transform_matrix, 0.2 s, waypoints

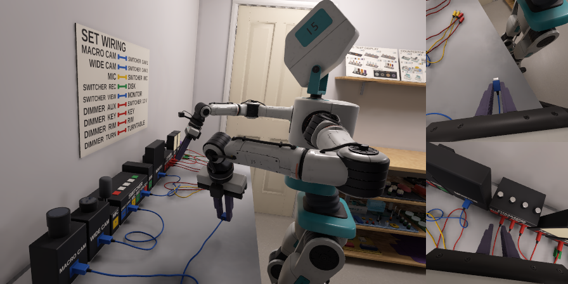R 643 -27 90, 35 18 -92, 46 -89 1, 22. L 293 385 77, -4 -42 -91, -99 11 -1, 19. Base. Camera 146 1069 468, 28 -93 -23, -95 -31 9
right matrix: 0.815 0.464 0.346 0.643 0.429 -0.886 0.176 -0.027 0.388 0.005 -0.921 0.090; gripper: 0.022
left matrix: -0.104 -0.994 -0.041 0.293 -0.902 0.112 -0.416 0.385 0.418 -0.006 -0.908 0.077; gripper: 0.019
base: 0.000 0.000 0.000

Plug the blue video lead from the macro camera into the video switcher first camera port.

right matrix: 0.647 0.715 0.265 0.622 0.663 -0.699 0.268 -0.022 0.377 0.002 -0.926 0.092
left matrix: 0.165 -0.983 0.080 0.328 -0.890 -0.184 -0.418 0.392 0.426 -0.002 -0.905 0.095; gripper: 0.000
